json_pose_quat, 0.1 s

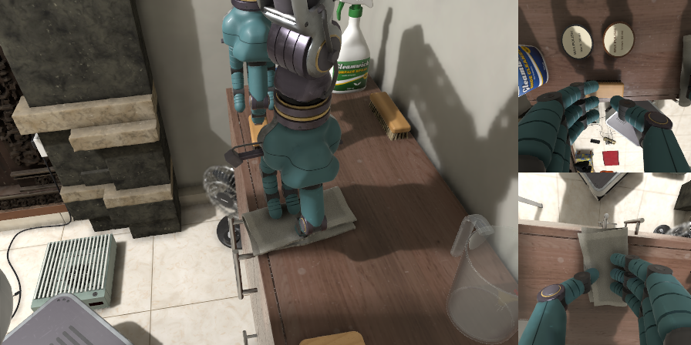R 564 -438 35, 4 2 -100, 62 78 4, 24, tips 0 -27 232, 37 25 234, 0 25 235, -37 25 235. L 739 -215 96, -1 1 -100, -74 -67 0, 24, tips 0 27 232, 37 -25 235, 0 -25 234, -37 -24 234. Camera 97 -714 631, 58 46 -67, 59 -81 -4
{"right": {"position": [0.564, -0.438, 0.035], "rotation": [0.016, 0.331, 0.943, 0.017], "gripper": 0.024, "thumb": [0.000, -0.027, 0.232], "index": [0.037, 0.025, 0.234], "middle": [0.000, 0.025, 0.235], "ring": [-0.037, 0.025, 0.235]}, "left": {"position": [0.739, -0.215, 0.096], "rotation": [0.003, -0.914, 0.407, 0.006], "gripper": 0.024, "thumb": [0.000, 0.027, 0.232], "index": [0.037, -0.025, 0.235], "middle": [0.000, -0.025, 0.234], "ring": [-0.037, -0.024, 0.234]}}

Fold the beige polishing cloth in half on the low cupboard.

{"right": {"position": [0.559, -0.434, 0.034], "rotation": [0.016, 0.392, 0.920, 0.017], "thumb": [0.000, -0.028, 0.233], "index": [0.037, 0.026, 0.235], "middle": [0.000, 0.025, 0.234], "ring": [-0.037, 0.024, 0.235]}, "left": {"gripper": 0.025, "index": [0.037, -0.024, 0.234], "ring": [-0.037, -0.025, 0.234]}}
